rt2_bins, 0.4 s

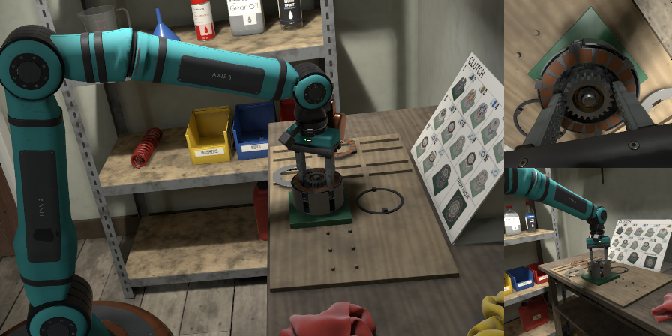R 700 -1 102, -1 0 -100, -73 69 1, 59. Camera 402 -1146 793, 12 87 -48, 97 -20 -13

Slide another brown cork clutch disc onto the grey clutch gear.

0 128 128 128 129 127 128 126
